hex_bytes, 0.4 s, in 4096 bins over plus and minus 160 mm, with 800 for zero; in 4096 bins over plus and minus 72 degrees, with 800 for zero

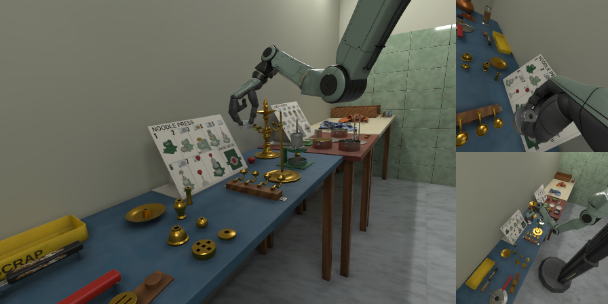R 57 103 961, -1 100 0, -100 -1 -2, 26, tips 20 29 149, 31 74 150, 8 75 150, -14 51 67. Base. Camera 357, -2 23 97, 100 8 0

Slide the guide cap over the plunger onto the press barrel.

4814DE7097FA8027A2E73800800800800800800800800800800800800800800800
